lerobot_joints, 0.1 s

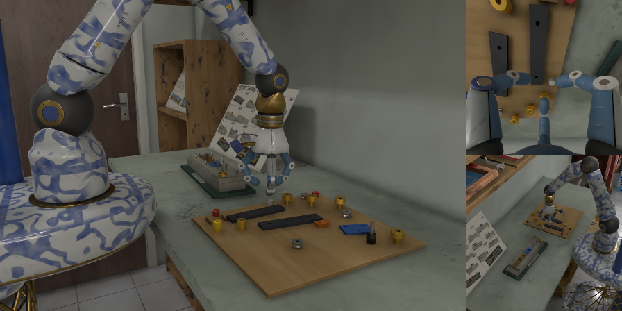R joints 26 30 18 113 -9 39 -70, 476 -67 65, 0 6 -100, 40 92 6, 43, tips 0 -32 137, 25 14 131, -24 14 131. Torso joints 588. Base. Camera 39 -784 351, 42 87 -24, 90 -44 -1
{"j1.pos": 26.3, "j2.pos": 29.7, "j3.pos": 18.4, "j4.pos": 113.0, "j5.pos": -8.7, "j6.pos": 39.4, "j7.pos": -69.9, "grip.pos": 30, "thumb_x.pos": 0.0, "thumb_y.pos": -31.5, "thumb_z.pos": 137.5, "index_x.pos": 24.6, "index_y.pos": 14.2, "index_z.pos": 131.5, "middle_x.pos": -24.4, "middle_y.pos": 14.2, "middle_z.pos": 131.4, "t1.pos": 587.7, "forward.pos": 0.0, "left.pos": 0.0, "turn_left.pos": 0.0}

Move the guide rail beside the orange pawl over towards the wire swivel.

{"j1.pos": 31.8, "j2.pos": 32.3, "j3.pos": 19.6, "j4.pos": 110.5, "j5.pos": -11.6, "j6.pos": 40.1, "j7.pos": -81.5, "grip.pos": 30, "thumb_x.pos": 0.0, "thumb_y.pos": -29.5, "thumb_z.pos": 133.5, "index_x.pos": 23.6, "index_y.pos": 13.2, "index_z.pos": 130.5, "middle_x.pos": -23.4, "middle_y.pos": 13.2, "middle_z.pos": 130.4, "t1.pos": 587.7, "forward.pos": 0.0, "left.pos": 0.0, "turn_left.pos": 0.0}
